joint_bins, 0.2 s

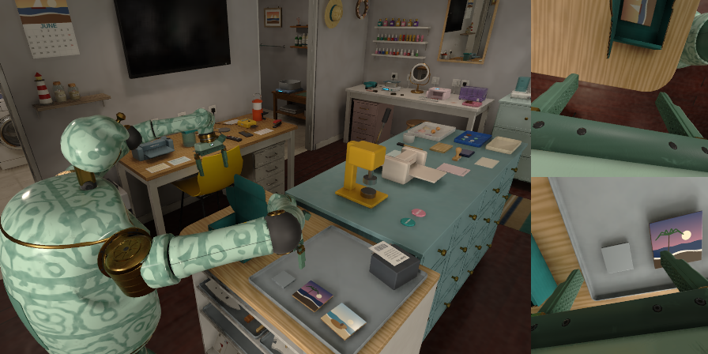R joints 111 40 -121 95 114 -74 74, 538 -231 110, 15 0 -99, 0 -100 0, 110. L joints 111 36 -97 65 144 -110 -26, 588 248 262, 1 -18 -98, -100 2 -1, 110. Torso joints 348. Base. Camera -107 -844 844, 60 67 -44, 73 -68 -3

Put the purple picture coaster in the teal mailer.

131 150 125 127 129 127 105 255 130 128 128 128 129 126 129 255 125 128 128 128
